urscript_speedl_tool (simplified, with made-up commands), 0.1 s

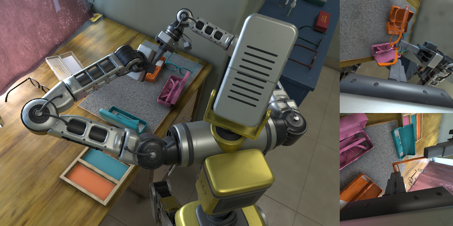R 10 792 873, -53 69 -49, -36 -71 -61, 3. L 8 741 792, 36 71 61, 37 -71 61, 0. Base. Camera 961, 8 78 62, 100 -10 0

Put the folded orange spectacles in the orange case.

right: speedl(in_tool([0.000, 0.000, 0.000, 0.00, 0.00, 0.00]), a=5)
right: rq_move(254)
left: speedl(in_tool([0.157, -0.002, 0.078, 0.00, 0.00, 0.00]), a=5)
left: rq_move(255)
set_base([0.000, 0.000, 0.00])
